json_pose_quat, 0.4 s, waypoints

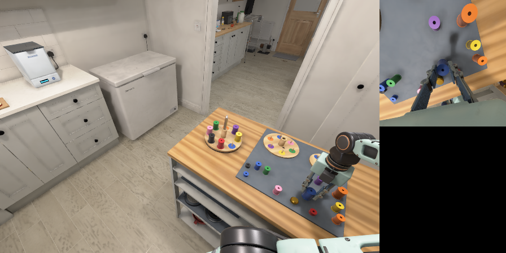R 213 -446 942, -1 -1 -100, -88 -47 1, 32. Base. Camera 2 114 1582, 73 -18 -65, -24 -97 0
{"arm": {"position": [0.213, -0.446, 0.942], "rotation": [0.005, 0.858, -0.513, -0.001], "gripper": 0.032}, "base": [0.000, 0.000, 0.000]}

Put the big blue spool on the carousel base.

{"arm": {"position": [0.254, -0.423, 0.979], "gripper": 0.027}}
